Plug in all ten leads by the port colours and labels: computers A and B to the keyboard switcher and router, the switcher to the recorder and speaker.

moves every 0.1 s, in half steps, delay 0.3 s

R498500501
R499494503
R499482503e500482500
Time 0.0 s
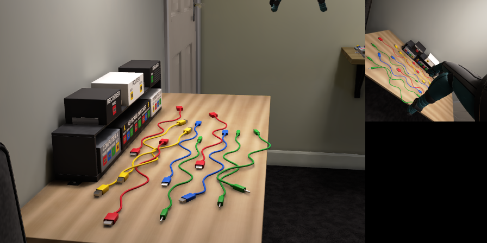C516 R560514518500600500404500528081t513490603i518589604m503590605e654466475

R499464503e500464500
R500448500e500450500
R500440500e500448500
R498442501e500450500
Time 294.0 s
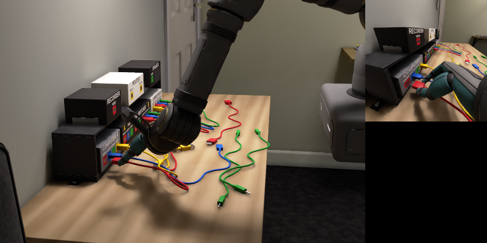C516 R469590499431569520522494597008t514525605i513552606m506537553e537495478

hold
R496500502500498500500
R493500503500496500500
R490498502499496498500
R490498502499496498500
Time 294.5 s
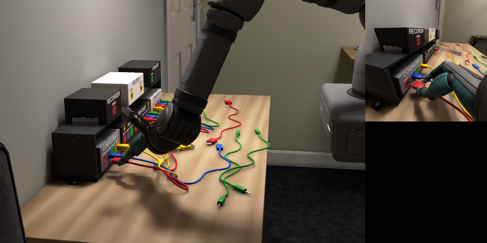C516 R469590499431569520522494597008t514525605i513552606m506537553e537495478

R492498501
R495500502
R495500502
R495500502
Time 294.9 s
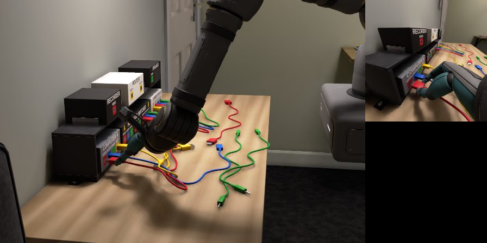C516 R467590499431570518519494598008t514525605i513552606m506537553e537495479

R495498502
R495498502
Rt500510497i502489496
Rt501512496i502487495
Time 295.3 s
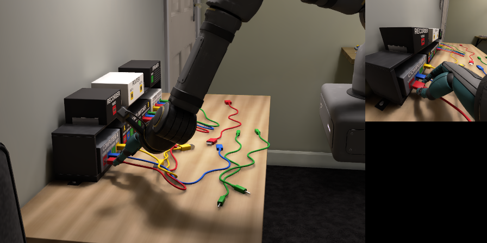C516 R466590500431570518519494598008t513525605i513552606m506537553e536496479

Rt502514496i503485495
R496500502t502515495i503484494
Rt502517494i503482493
Rt503521492i504478491
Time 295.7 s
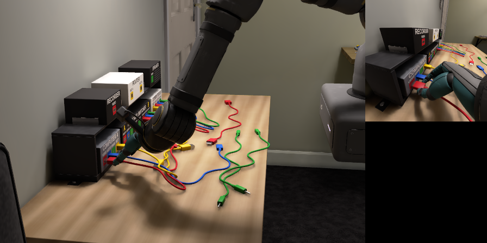C516 R466590500431570518519494598007t513525604i513552606m506537553e536496479

R495500502t504531486i506469484
R494500501t505532484i507467482
R494500501t505532484
R494500501i507467481
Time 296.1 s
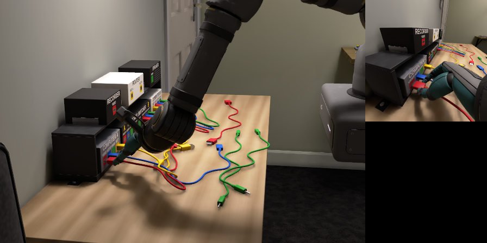C516 R465590500431570518519494598006t513526604i513552606m506537553e536496479

hold
hold
R500500500t505527488i506470485
R504500498t505524490i505473487
R510500498t505522491i505475489
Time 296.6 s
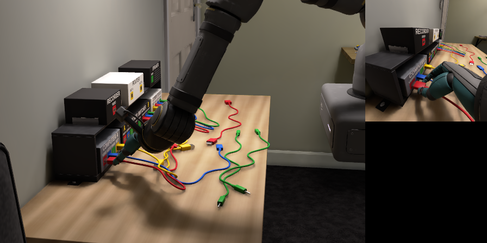C516 R465590500431570518519494598005t512527604i513552606m506537553e536496479

R513500499t503521492i504477490
R515500500t501514495i503483494
R515500500t499508498i502489497
hold
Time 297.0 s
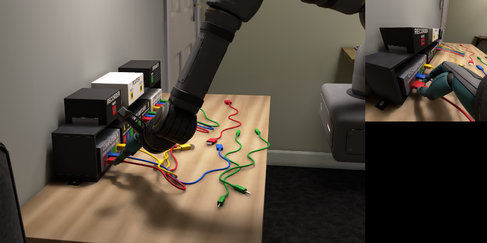C516 R466590499431570518519494598006t514526604i513552606m506537553e537495479

R503498501i501490497
R496498502
R492498501
Ri501491497
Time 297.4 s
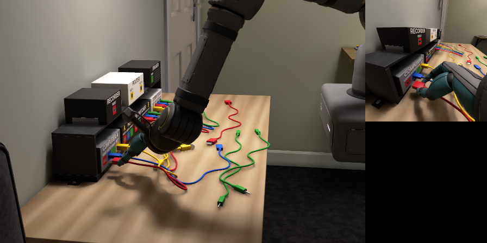C516 R468590499431570518519494598008t514524605i513552606m506537553e537494478

R496500502
hold
hold
hold
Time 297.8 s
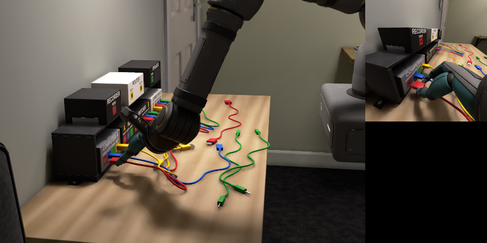C516 R467590499431570518519494598008t514524605i513552606m506537553e537495479

R498500505498498501500
R494500507
R493500508
R494500505
R495500502
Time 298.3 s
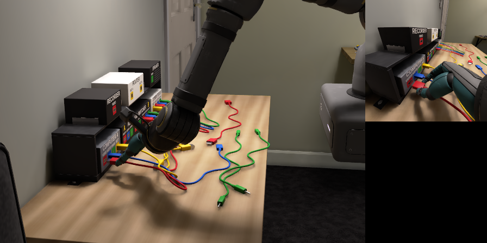C516 R467590499431570517518494598008t514524605i513552606m506537553e537495479

R495500502
R495498502
R495498502
Rt502511497i502489497
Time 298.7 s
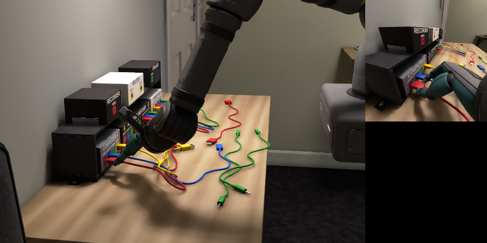C516 R466590500430570516518495598008t514524605i513552606m506537553e537495479

R496500502t502513496i502488496
Rt502515495i502486495
Rt502516495i502484494
Rt503517494i503482493
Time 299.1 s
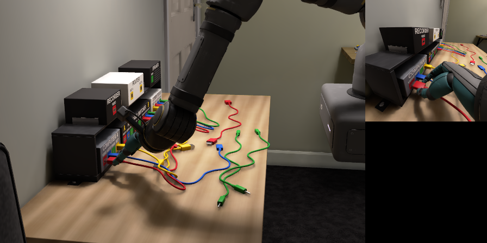C516 R466590500430570516518495598008t513525604i513552606m506537553e536495479

Rt503522492i504478491
R495500502t505531485i507469484
R492500501t505533484i507468482
hold
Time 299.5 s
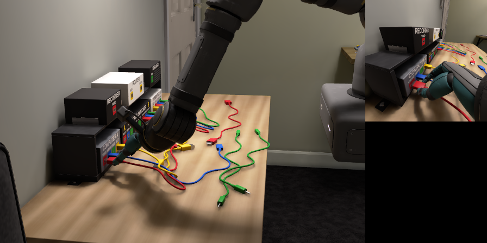C516 R465590500430570516518495598007t513525604i513552606m506537553e536495479

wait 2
R492500501
R489500500
R487500499
R485500500
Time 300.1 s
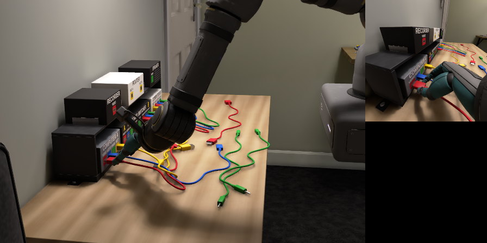C516 R465590500430570517518495598006t513526604i513552605m506537553e536496479

R484500498
R482500499
R482500499
R480500500
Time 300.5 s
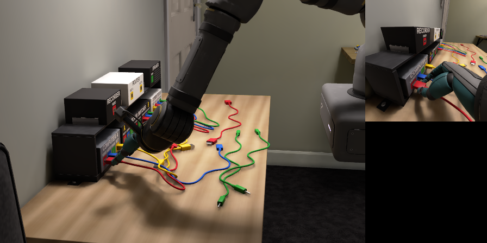C516 R465590500431570517518495598006t513526604i513552605m506537553e536496479

R478500501t505531485i507466481
R477500502
hold
hold
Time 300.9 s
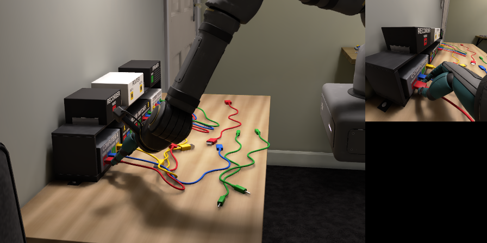C516 R464590500431570517519495598005t512527604i513552606m506537553e536497479

hold
hold
R479500498
hold
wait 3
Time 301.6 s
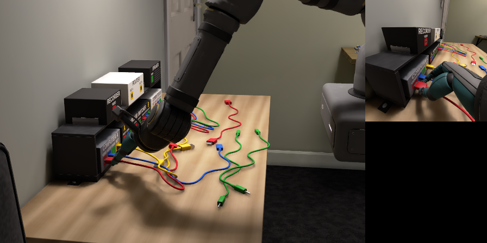C516 R464590500431570517519495598005t510527603i513553606m506538553e536497480

hold
R478502499
hold
R479502496
R478500495
R478498495
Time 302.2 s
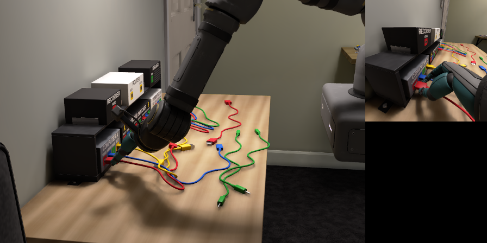C516 R463590500431570517519495598005t510528603i513553606m506537553e536497480

R479496496
R482498499
R483498501
R483500501
R483502501
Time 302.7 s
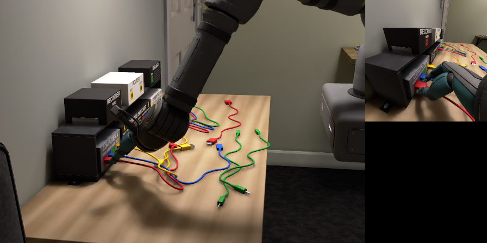C516 R463589500431570517519495598005t510528603i513553606m506537553e536497480

hold
R482502499
R483500497
hold
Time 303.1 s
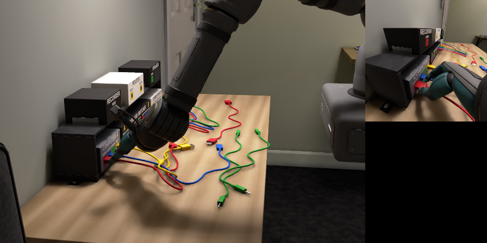C516 R463589500431570517519495598005t511528603i513553606m506537553e536497480

hold
R488500499t503516494i503480493
R494500501t499500500i500499500
Rt500499500i500501500
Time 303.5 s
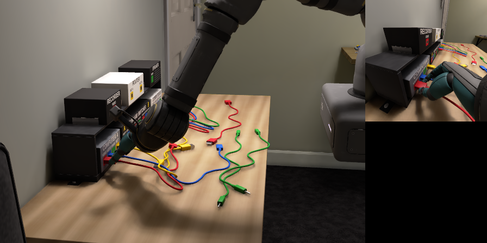C516 R463590500431570517519495598005t510528603i513553606m506537553e536497480

Rt500498500i500501500
Rt501498500i500501500
Rt501497500i500501499
R501500502i500502499
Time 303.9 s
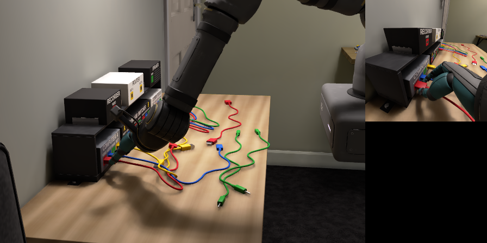C516 R462589500431570517518495598007t510527604i512556606m506537553e536497480

hold
Ri500502500
hold
Ri500503500
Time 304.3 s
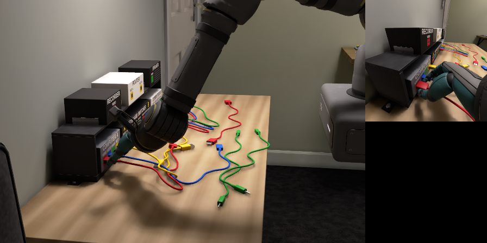C516 R462590500430570516518495598011t510524603i512557606m506537553e536497480

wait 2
Ri500503501
R502500504i499503501
hold
Ri499504501
hold
R503496503
R507492501
R515480500t500499500i499506500
R526466499i499506500
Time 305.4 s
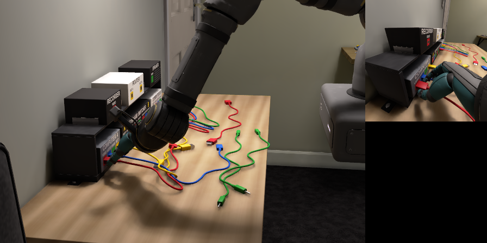C516 R462590500430570516518495598011t510523603i513557606m506537553e536497480

R537454503498494501500
R547446512499482503500t501499501i500498500m500499504
R548454524499470503500t502499501i501496500m500499506
R541470536500462504500i501495500m500499506
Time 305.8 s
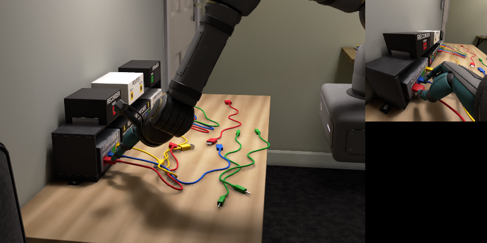C516 R465586500430570516518495598015t510523603i512562606m506537553e537493480

R531488543497458503500i501497499m500500505
R523498547497458503500m500500504
R521502547497458503500m500500502
R519502546498456505500m500500502
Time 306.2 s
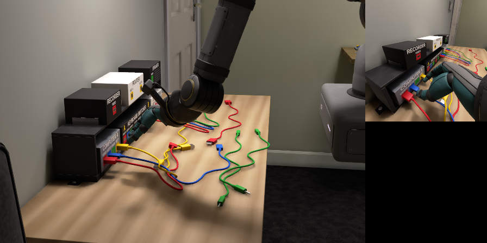C516 R472578503427568505502495600013t512522604i512559606m506536558e543480482

R521502546497454503500
R521502546497454503500
R518500545495454504500
R518500545495456504500
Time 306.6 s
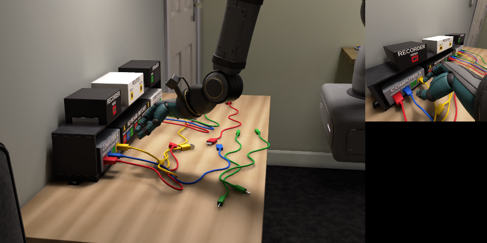C516 R476578510427566484476497597013t512522604i513557605m506536561e545477490

R518500545495454502500
R518502545495454502500
R518502545495454502500e513518562
R517502543496454502500
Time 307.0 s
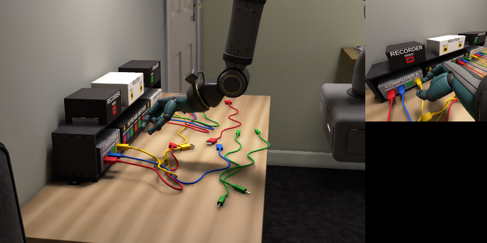C516 R481579519434564460447498585013t512522604i513557605m506536562e547477503

R516506541496458502500
R515514537496462502500
R512518527496470502500
R507518515498482501500
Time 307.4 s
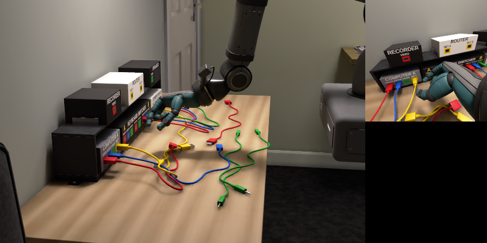C516 R484579525445562444428499569013t512522604i513557605m506536562e549479515

R502514505
hold
hold
hold
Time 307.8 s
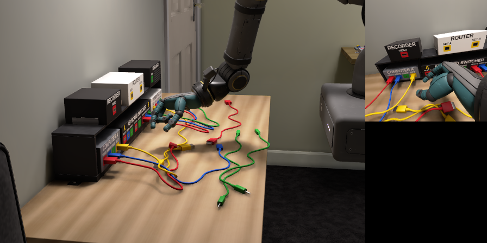C516 R486582531457560432416500554013t512522604i513557605m506536562e549485522

hold
hold
R499498498
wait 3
R499506494502496499500
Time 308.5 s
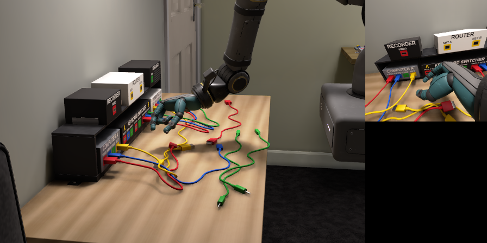C516 R486582531457560433416500554013t512522604i513557605m506536562e549486522

R500512485504490498500
R502526471506482495500
R503534459510474493500
R503544453515470493500
R503546453515470493500
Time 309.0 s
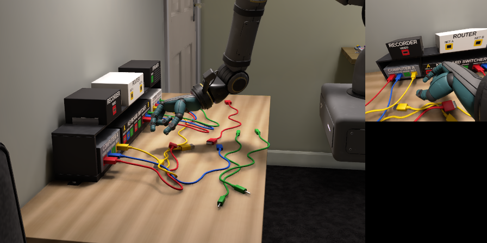C516 R486583529459561432414500551013t512522604i513557605m506536562e549487522

R501546464509478496500
R502540479505486498500
R501530493
R500518496
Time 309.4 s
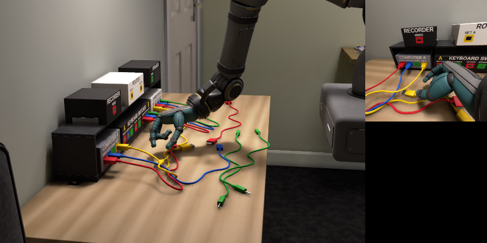C516 R487590522471567431408500538013t512522604i513557605m506536562e545491520

R496508491
R494504483
R494500481
R495496485
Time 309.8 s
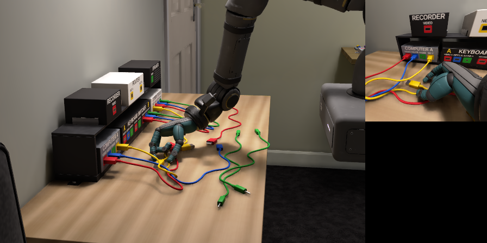C516 R488597519478569431405500530013t512522604i513557605m506536562e544495520

hold
R498500496
R500504500
R500506500t501499500
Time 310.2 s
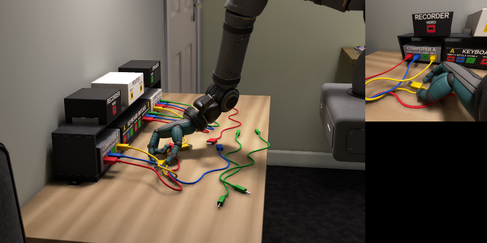C516 R487597516478569431405500530012t513523604i513557605m506536562e543495519

R500506500
hold
Rt499498501
hold
